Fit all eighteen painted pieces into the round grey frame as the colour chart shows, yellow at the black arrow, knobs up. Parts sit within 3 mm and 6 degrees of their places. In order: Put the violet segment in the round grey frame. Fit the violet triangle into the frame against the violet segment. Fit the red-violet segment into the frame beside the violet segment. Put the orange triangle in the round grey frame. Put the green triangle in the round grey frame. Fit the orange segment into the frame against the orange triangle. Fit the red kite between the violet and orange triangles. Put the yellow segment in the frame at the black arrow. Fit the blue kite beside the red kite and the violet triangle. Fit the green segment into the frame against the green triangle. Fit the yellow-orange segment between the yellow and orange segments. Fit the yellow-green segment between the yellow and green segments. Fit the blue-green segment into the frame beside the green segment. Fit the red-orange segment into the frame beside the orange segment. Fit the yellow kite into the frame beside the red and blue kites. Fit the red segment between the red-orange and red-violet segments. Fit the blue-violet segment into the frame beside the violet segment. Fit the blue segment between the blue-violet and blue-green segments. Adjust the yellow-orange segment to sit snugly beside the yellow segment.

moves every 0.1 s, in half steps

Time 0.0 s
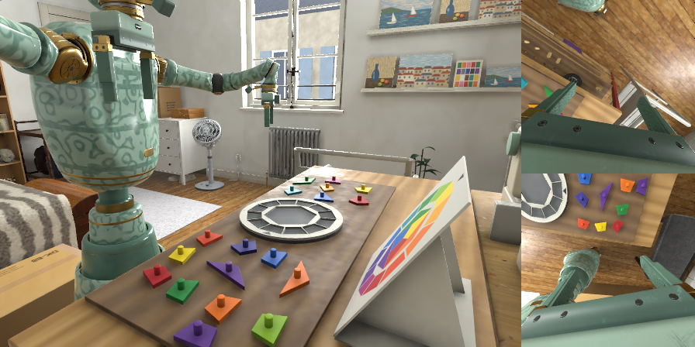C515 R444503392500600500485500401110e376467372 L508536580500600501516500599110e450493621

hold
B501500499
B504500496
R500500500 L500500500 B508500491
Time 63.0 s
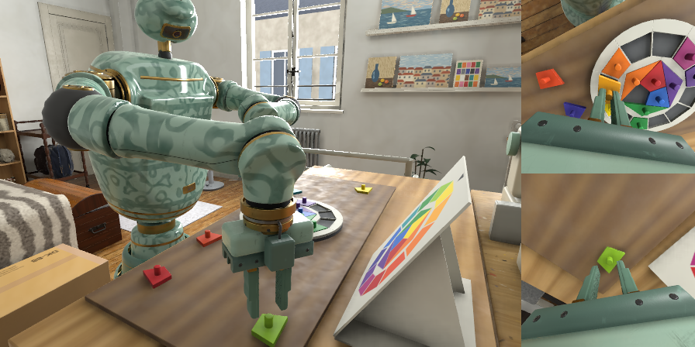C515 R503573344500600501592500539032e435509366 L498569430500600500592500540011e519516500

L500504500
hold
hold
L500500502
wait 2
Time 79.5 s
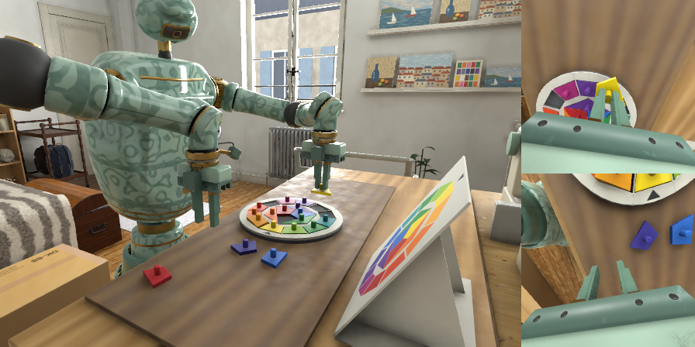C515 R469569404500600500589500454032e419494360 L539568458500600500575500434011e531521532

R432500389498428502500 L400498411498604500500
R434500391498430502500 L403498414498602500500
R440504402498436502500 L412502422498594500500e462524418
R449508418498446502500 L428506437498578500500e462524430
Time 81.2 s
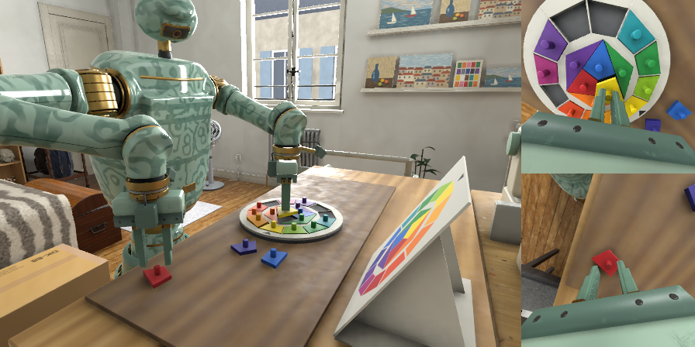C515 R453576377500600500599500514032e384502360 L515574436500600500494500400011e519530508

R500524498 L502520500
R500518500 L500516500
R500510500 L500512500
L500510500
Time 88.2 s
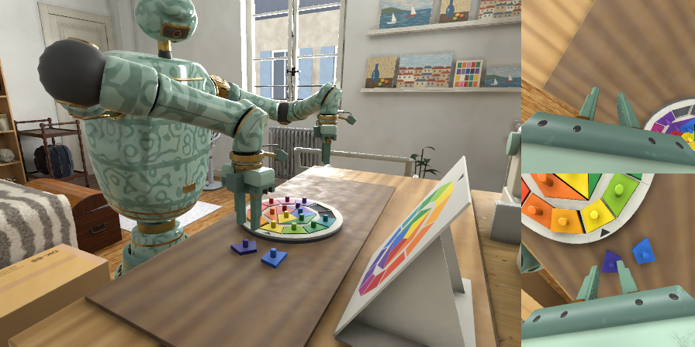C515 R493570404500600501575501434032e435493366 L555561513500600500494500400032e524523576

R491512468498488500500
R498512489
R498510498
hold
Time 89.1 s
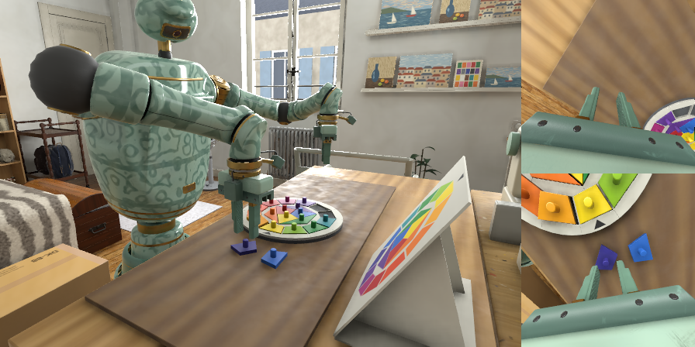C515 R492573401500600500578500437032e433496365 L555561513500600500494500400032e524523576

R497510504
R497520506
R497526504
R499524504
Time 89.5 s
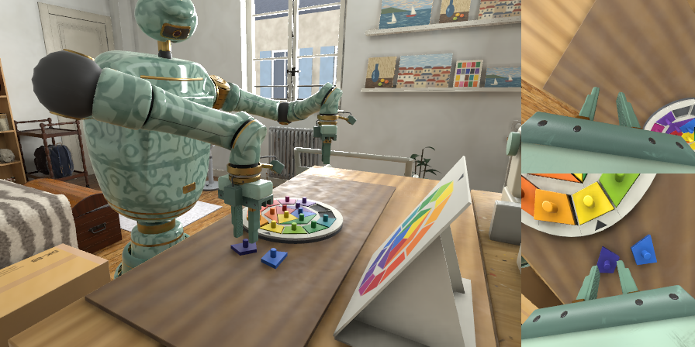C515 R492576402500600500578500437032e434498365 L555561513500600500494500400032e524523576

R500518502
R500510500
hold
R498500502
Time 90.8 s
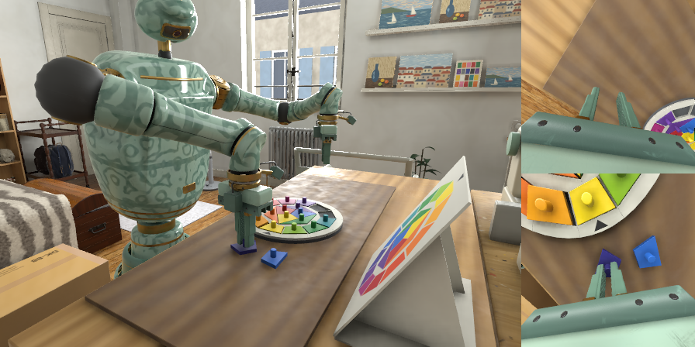C515 R492578402500600500578500437011e434499365 L555561513500600500494500400032e524523576

R503458505500504500500
R508448510500508500500e509462508
R527454531500524500500
R549466555500542500500
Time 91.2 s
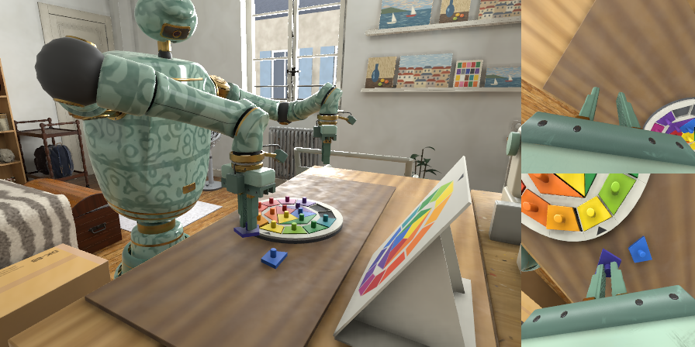C515 R495569405500600500572500431011e436492367 L555561513500600500494500400032e524523576

R573482580500562500500
R587494596500574500500
R593498604500580500500
R597498606500582498500
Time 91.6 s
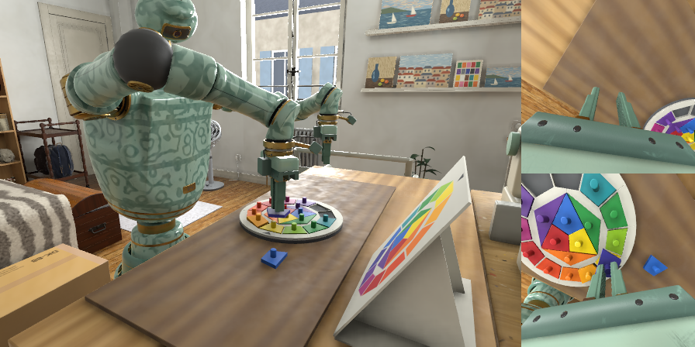C515 R512567424499600500529500404011e457488383 L555561513500600500494500400032e524523576

R599498607500584498500
R595500604500582498500
R585502594499574496500
R571506580499562496500
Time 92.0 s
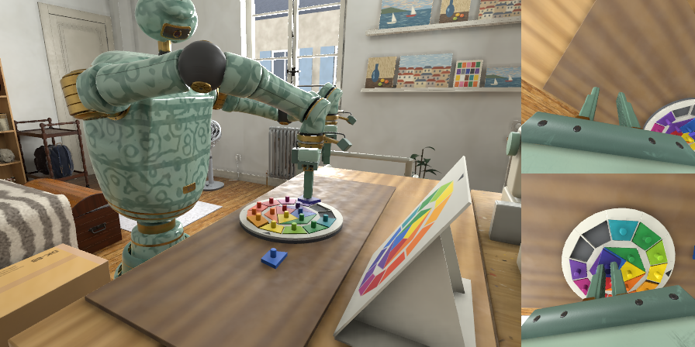C515 R532567446499600499470499405011e474489410 L555561513500600500494500400032e524523576

R548510553501542496500
R524514527500520498500e512530535
R509512508500508498500e505526507
R502510498
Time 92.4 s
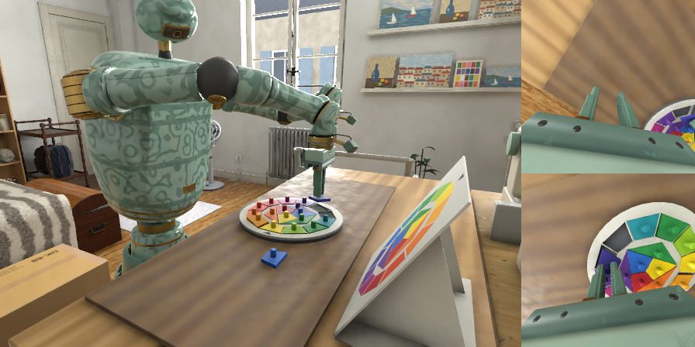C515 R539569454500600500451500413011e478495420 L555561513500600500494500400032e524523576

hold
R498502500
hold
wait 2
R500500502
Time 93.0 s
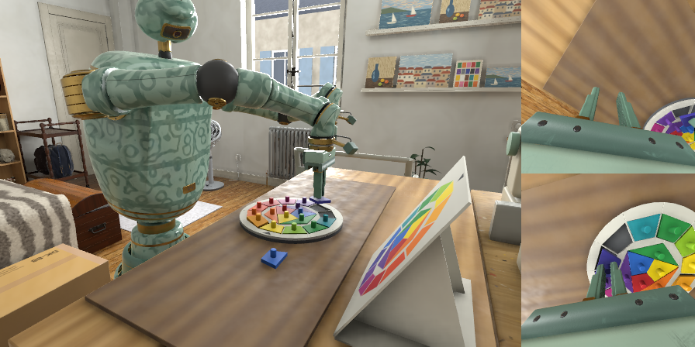C515 R539570453500600500451500413011e478496420 L555561513500600500494500400032e524523576

R499504506500498500500
R499508506
R499512504
R500518502
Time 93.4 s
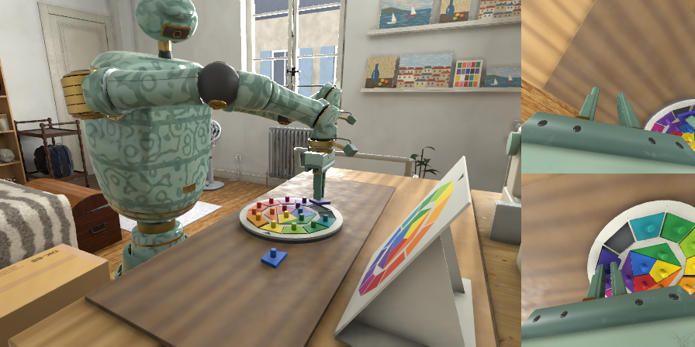C515 R539572454500600500452500412011e478497420 L555561513500600500494500400032e524523576

R500522502
R500520502
R500514502
R500508500
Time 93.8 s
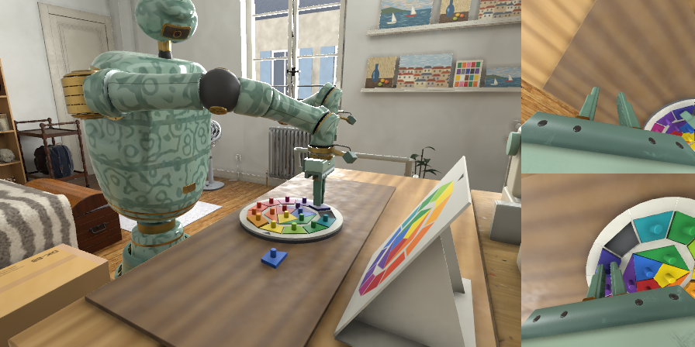C515 R539576455500600500452500412011e478500421 L555561513500600500494500400032e524523576

R498506500
R498504500
hold
hold
R498502500500498500521
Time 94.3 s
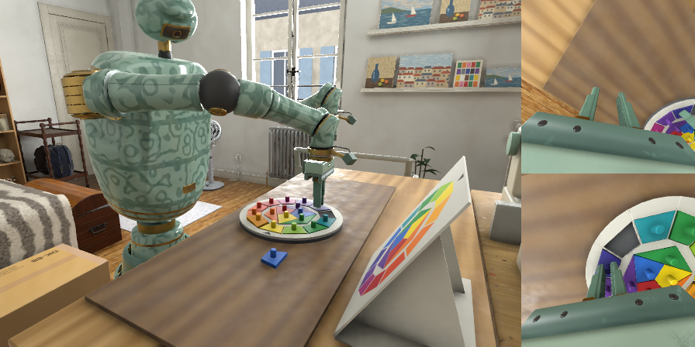C515 R539577455500600500452500412011e478501421 L555561513500600500494500400032e524523576

hold
hold
hold
R500492502
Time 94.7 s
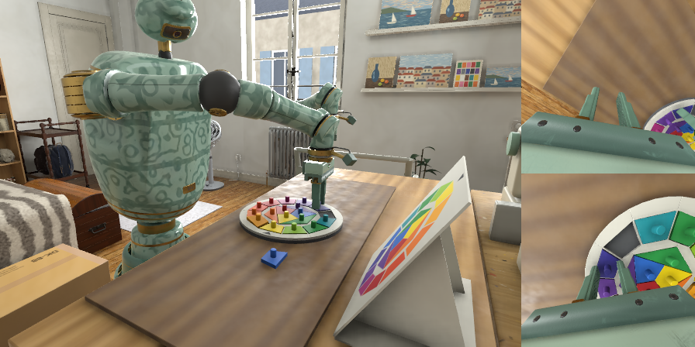C515 R539577454500600500453500412032e478501421 L555561513500600500494500400032e524523576

R500486502
R498476498
R495468493
R486466475
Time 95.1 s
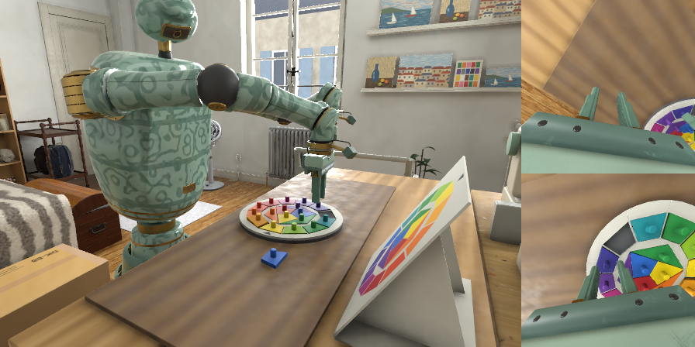C515 R539572454500600500453500412032e478498420 L555561513500600500494500400032e524523576

R473474448
R458482417
R442492390
R433496374e441472388
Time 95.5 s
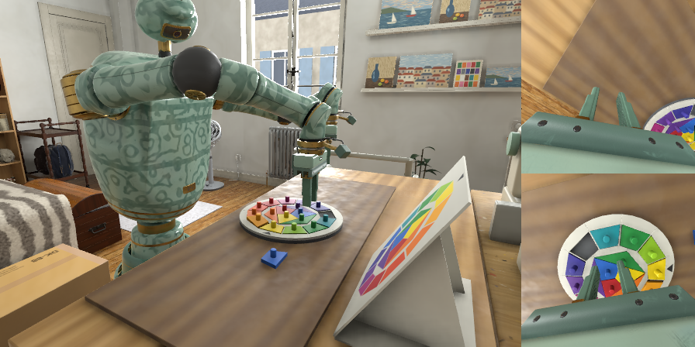C515 R529569434501600500453500412032e471492402 L555561513500600500494500400032e524523576

R430498370
R430500368
R430500368
R433502374
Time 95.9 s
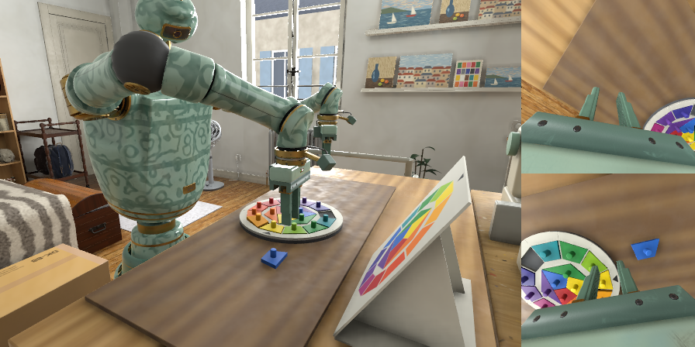C515 R514569407501600500453501412032e454489380 L555561513500600500494500400032e524524577

R440506390
R455510419
R474512451
R488512478
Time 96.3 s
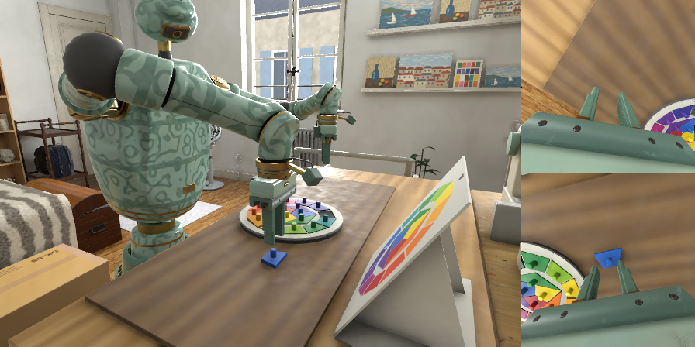C515 R507571392501600500453501412032e442491370 L555561513500600500494500400032e524524577

R495510493
R498508500
hold
hold
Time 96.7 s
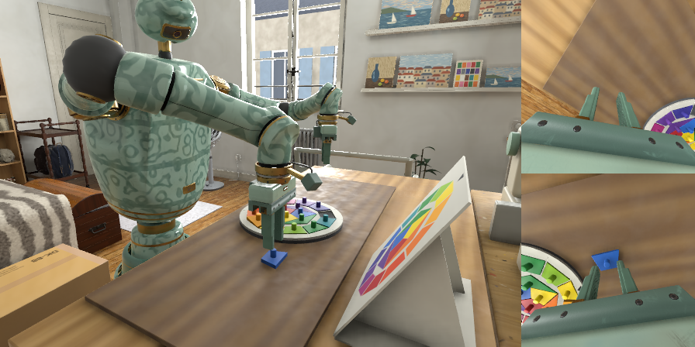C515 R506573391500600500453500412032e442492370 L555561513500600500494500400032e524523576

hold
R498510502
R499522504
R499528504e511508506
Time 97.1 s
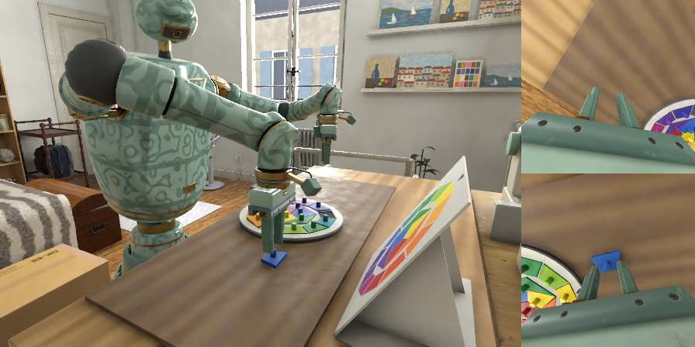C515 R506576392500600500453500412032e442493370 L555561513500600500494500400032e524523576

R500526502e506508503
R500518500
R498512500
hold
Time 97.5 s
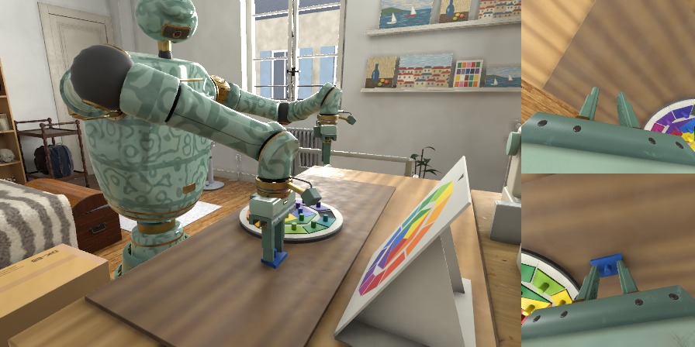C515 R506580392500600500453500412032e443495370 L555561513500600500494500400032e524523576

hold
hold
R500500500500500500468
hold
hold
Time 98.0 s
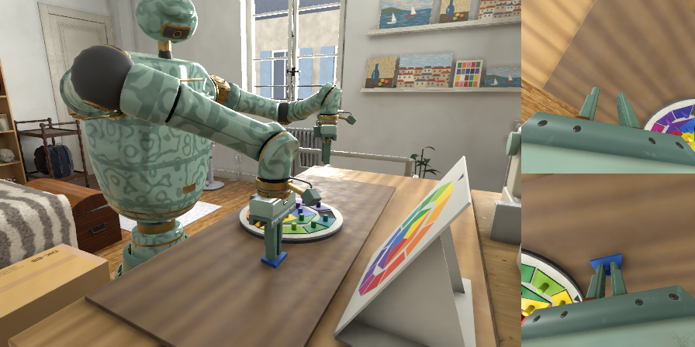C515 R506580392500600500453500412011e444495371 L555561513500600500494500400032e524523576

hold
R498492500
R498480500
R500466502
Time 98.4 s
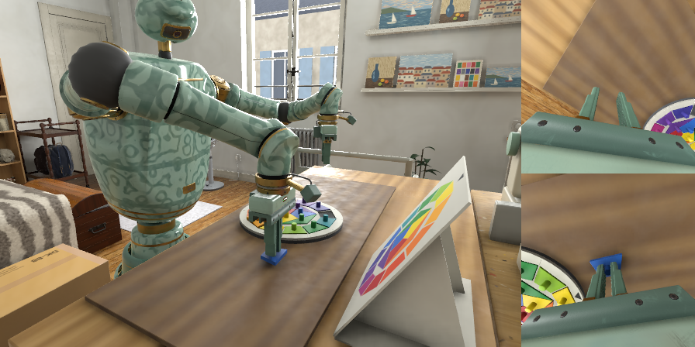C515 R506577392500600500453500412011e443494370 L555561513500600500494500400032e524523576

R503452507
R513450521500496500500
R529460542500488500500
R547474565500480500500
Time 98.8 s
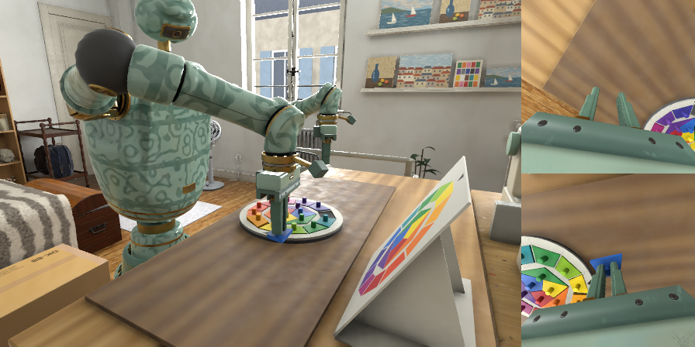C515 R511568398500600500458500409011e445489372 L555561513500600500494500400032e524523576

R562488588500476500500
R571496602500472500500
R575500605500470500500
R573500604500470498500
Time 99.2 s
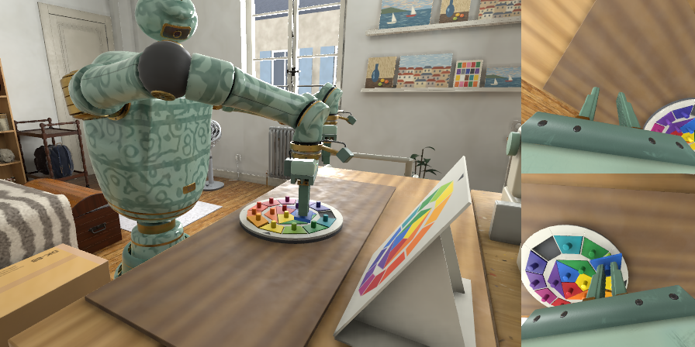C515 R526567419499600500478500403011e461491387 L555561513500600500494500400032e524523576

R573500604500472498500e570520600
R570500598500474498500
R562502586500476498500
R545506565500482498500
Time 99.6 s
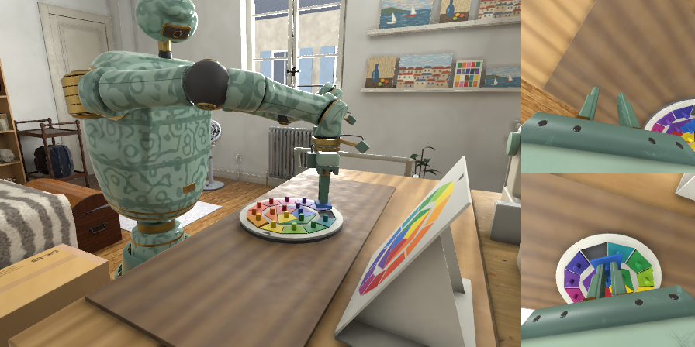C515 R540568439499600500496500400011e474497408 L555561513500600500494500400032e524523576

R526510539498488498500
R511510516
R504506503
R500504498
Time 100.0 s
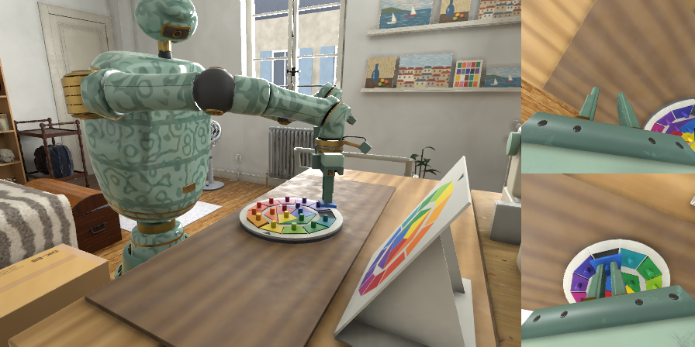C515 R543570442500600499500499400011e477500415 L555561513500600500494500400032e524523576

hold
hold
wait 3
R500512502
R499524504502500498500
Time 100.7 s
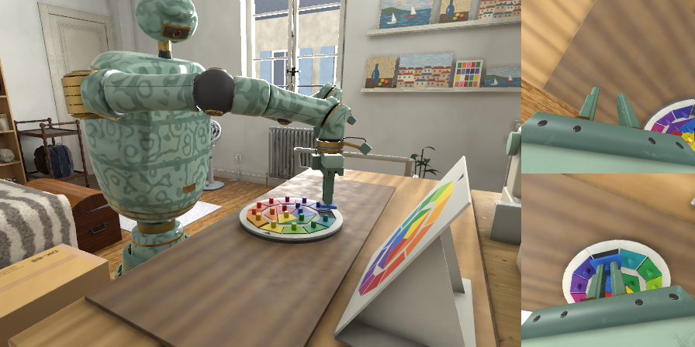C515 R543571442500600500500500400011e477501416 L555561513500600500494500400032e524523576

R499528504
R498522500
R498516500
R498512500
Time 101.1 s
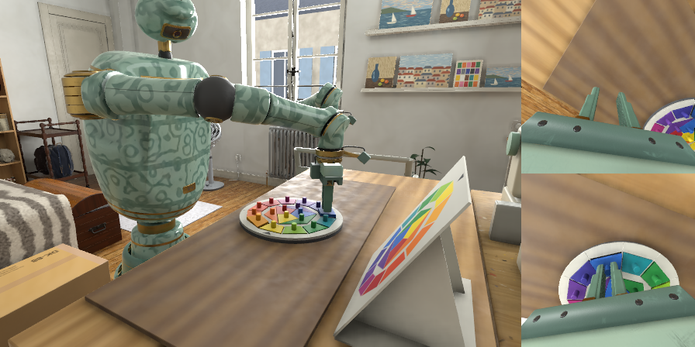C515 R543576443500600501500501400011e477504416 L555561513500600500494500400032e524523576

R500510502
R500508502
hold
hold
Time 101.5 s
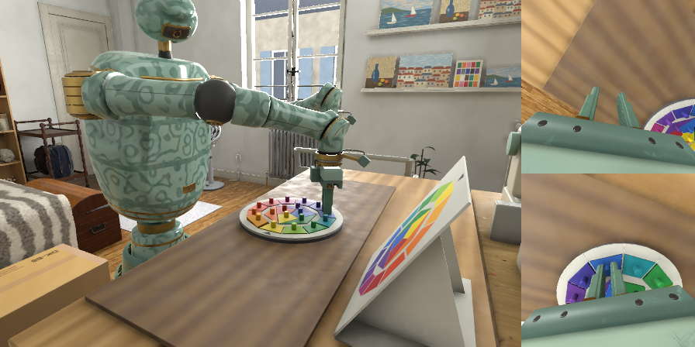C515 R543578443501600500500500400011e477506416 L555561513500600500494500400032e524523576

hold
R498500500500500500521
hold
hold
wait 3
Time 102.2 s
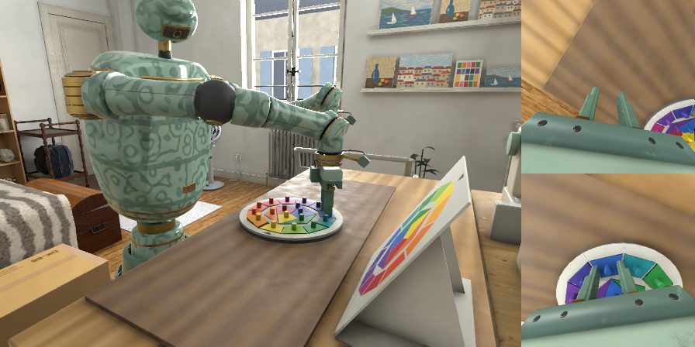C515 R543578443500600500500500400032e477506416 L555561513500600500494500400032e524523576

hold
hold
R500488500
R500472502
R498454500
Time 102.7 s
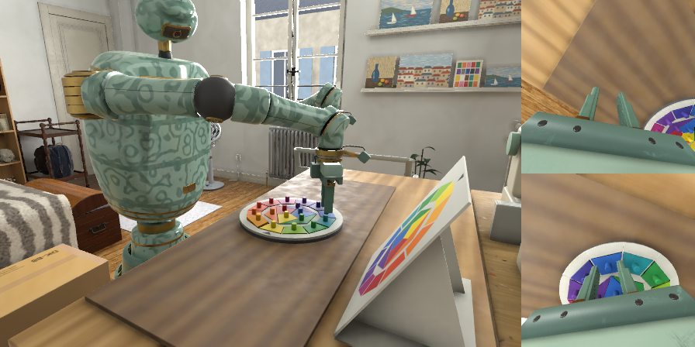C515 R543574443500600500500500400032e477504416 L555561513500600500494500400032e524523576

R494438497
R485436483e489450470
R465446465e479448446
R445464444e462454418
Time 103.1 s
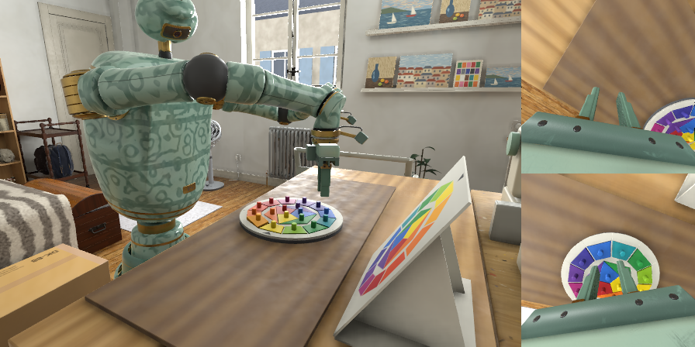C515 R538562438501600500500500400032e474494408 L555561513500600500494500400032e524523576

R426484424
R416496414
R410500411
R410500411
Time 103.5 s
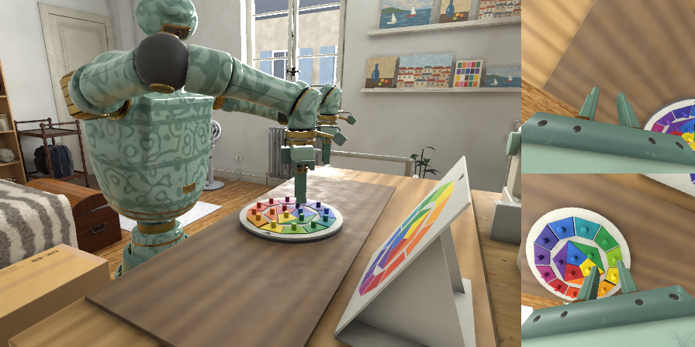C515 R520561420501600500500500400032e460488387 L555561513500600500494500400032e524523576

R410500411
R410500409
R410500409
R417502416
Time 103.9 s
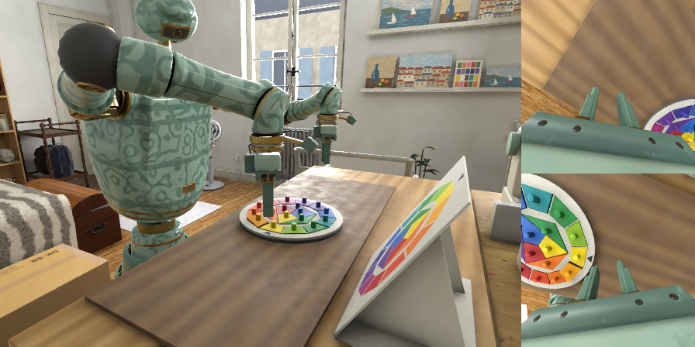C515 R502561401501600501500501400032e441488370 L555561513500600500494500400032e524523576

R426502426
R445500446
R467500468
R484502485
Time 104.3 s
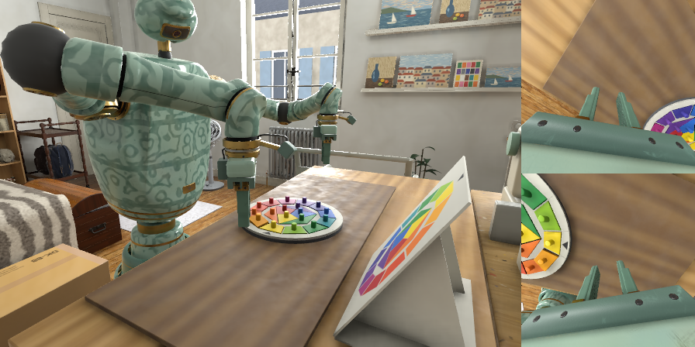C515 R492561391501600501500501400032e427489363 L555561513500600500494500400032e524523576

hold
hold
hold
R501498508500496502500
R502498523502492500500e513492506
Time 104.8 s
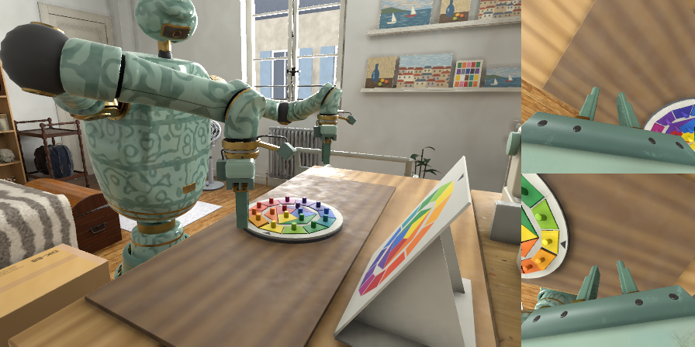C515 R492561391500600500501500400032e427489363 L555561513500600500494500400032e524523576

R509498554504480501500
R515498586508468501500
R521500611510458502500
R523502624512452502500
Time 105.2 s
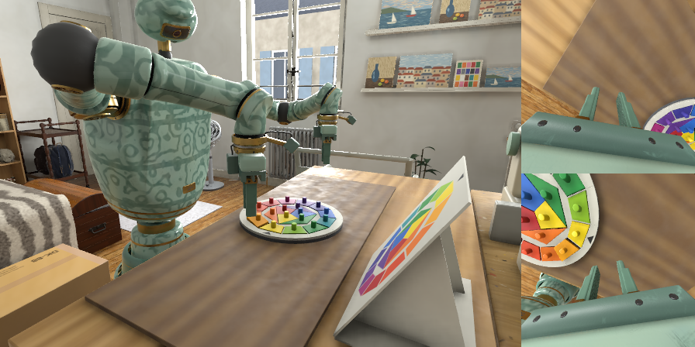C515 R495561408498600505522505403032e436488367 L555561513500600500494500400032e524523576

R520508619512454502500
R515516600510462504500
R511526567508476501500
R506534534504488501500
